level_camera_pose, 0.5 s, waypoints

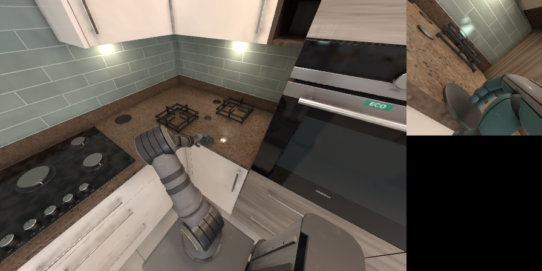R -5 605 585, 36 89 27, 72 -45 53, 46, tips 13 10 104, 18 69 105, 4 68 106. Base. Head -54 43. Camera 619, 0 68 73, 100 0 0
R499651396536589527572455553046t500500500i500500500m500500500 B500500500 E500500

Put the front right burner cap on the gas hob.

R498653396564561547550421536046
